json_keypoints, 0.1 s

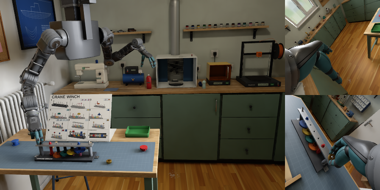R 270 -563 99, 0 -1 -100, 88 -47 0, 18, tips 10 31 124, 24 63 125, 6 65 125, -10 43 55. L 303 439 354, 0 0 -100, -100 0 0, 96, tips 15 12 123, 21 -106 124, 4 -106 125, -13 -107 122. Base. Camera 1408 -1139 660, -57 77 -28, 81 58 -5
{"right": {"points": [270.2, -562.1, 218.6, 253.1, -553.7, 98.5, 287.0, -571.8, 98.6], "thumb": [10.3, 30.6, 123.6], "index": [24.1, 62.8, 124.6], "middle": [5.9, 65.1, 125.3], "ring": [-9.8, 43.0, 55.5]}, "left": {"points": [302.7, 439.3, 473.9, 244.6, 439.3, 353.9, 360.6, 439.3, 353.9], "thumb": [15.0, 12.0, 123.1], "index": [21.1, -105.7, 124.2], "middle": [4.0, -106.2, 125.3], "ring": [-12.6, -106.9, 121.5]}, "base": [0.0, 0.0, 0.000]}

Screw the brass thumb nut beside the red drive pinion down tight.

{"right": {"points": [270.5, -563.1, 219.3, 259.8, -558.5, 99.3, 280.7, -569.7, 99.4], "thumb": [20.5, 50.5, 117.7], "index": [22.2, 54.8, 122.6], "middle": [5.9, 55.1, 121.3], "ring": [-9.8, 42.2, 56.2]}, "left": {"points": [302.9, 438.9, 473.8, 244.9, 438.8, 353.8, 360.9, 438.8, 353.8]}, "base": [-0.1, 0.0, 0.000]}
